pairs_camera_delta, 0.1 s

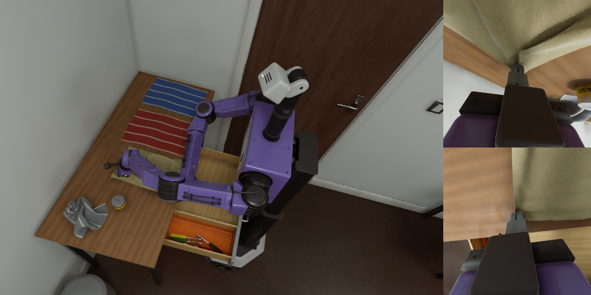R -254 242 1289, -51 48 71, 20 -74 64, 2. L -519 126 1322, -58 37 73, 14 92 -36, 2. Base. Camera 1365, 14 -56 -82

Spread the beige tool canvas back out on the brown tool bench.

R: position x=-5 y=+5 z=-4 rotation rx=-0.1 ry=+0.0 rz=+0.0 grip=+1 | L: position x=-4 y=+6 z=-5 grip=+1 | base forward=+0 left=+0 turn_left=+0.0
